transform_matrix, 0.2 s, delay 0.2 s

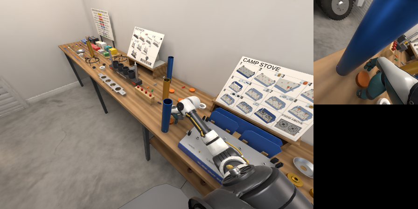R 487 -370 24, 0 0 -100, 85 52 0, 66, tips 15 6 124, 24 87 125, 6 88 125, -10 40 66, -21 39 59. Base. Head -28 42. Camera 81 -44 658, 63 -35 -69, -47 -88 1
matrix: -0.522 0.853 0.001 0.487 0.853 0.522 -0.002 -0.370 -0.002 0.000 -1.000 0.024; gripper: 0.066; thumb: 0.015 0.006 0.124; index: 0.024 0.087 0.125; middle: 0.006 0.088 0.125; ring: -0.010 0.040 0.066; little: -0.021 0.039 0.059
base: 0.000 0.000 0.000
head: -0.487 0.733

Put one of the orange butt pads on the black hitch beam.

matrix: -0.522 0.853 0.001 0.487 0.853 0.522 -0.002 -0.370 -0.003 0.000 -1.000 0.023; gripper: 0.056; thumb: 0.015 0.011 0.124; index: 0.024 0.082 0.125; middle: 0.006 0.083 0.125; ring: -0.010 0.040 0.067; little: -0.022 0.039 0.059
